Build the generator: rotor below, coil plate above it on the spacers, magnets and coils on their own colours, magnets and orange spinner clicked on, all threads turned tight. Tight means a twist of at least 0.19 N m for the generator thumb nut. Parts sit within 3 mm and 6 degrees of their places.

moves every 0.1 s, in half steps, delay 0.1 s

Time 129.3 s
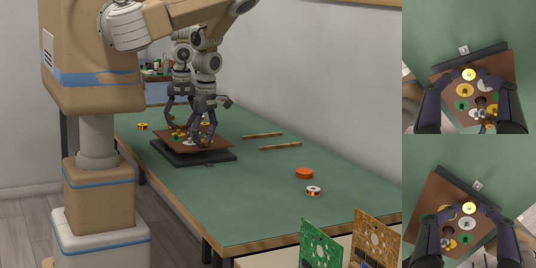C517 R507623622500600500462500407029t500477646i500523647e522513587 L488623665500600500595500532030t500523646i500477647e473526708

R498498499502392501500e500498500 L496498498500390500500
R498498499502390501500 L498498499500390500500
R498498499500392500500e499500502 L498498499502392501500
R498498499500392500500e500504500 L498498499502392501500e504502497
R498498499500390500500 L496498498500390500500e500492496
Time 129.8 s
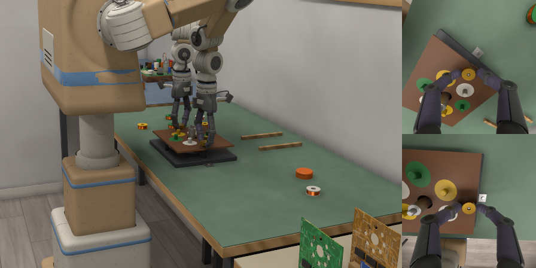C517 R507623622500600500559500419029t500477646i500523647e521512587 L488623665499600500523500597030t500523646i500477647e473530709

R498496499502390501500e505504496 L498496499500390500500
R496496498500390500500 L498496499500392500500e499500502
R499498497500392500500t500504500i500495500e504506497 L498498499500392500500e500498500
R498498499500390500500 L496498498501390498500
R498498499502398501500t500504500i500495500 L498498499501390498500t500495500i500505500
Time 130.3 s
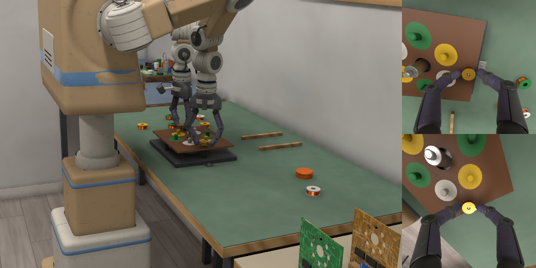C517 R507623622500600500600500508024t500479646i500520647e521512587 L488623665500600500429500570030t500523646i500477647e473529709

R498500499502434501500t500501500i500499500 L498498499500390500500e500498500
R498502499t500504499i500493498 L498496499500400500500t500495500i500505500
Rt500509497i500486495 L499496497500436500500t500498499i500503499
R499500497t500513495i500481492 L498498499500478500500t500494498i500509497
Rt500512495 L498498499t500489496i500516494
